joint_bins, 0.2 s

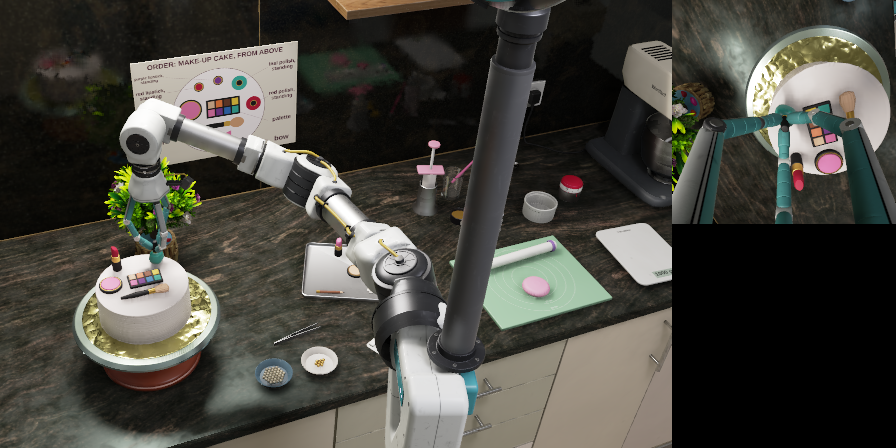R joints 74 69 -52 66 -106 109 110, 526 -569 1208, 0 0 -100, 46 89 0, 8, tips 0 -9 199, 10 5 199, -9 5 199. Torso joints 534. Base. Camera 244 844 2395, -7 -78 -62, -100 5 5

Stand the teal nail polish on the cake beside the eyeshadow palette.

128 128 128 128 128 128 128 0 128 128 128 127 129 129 128 128 128 128 128 128 128
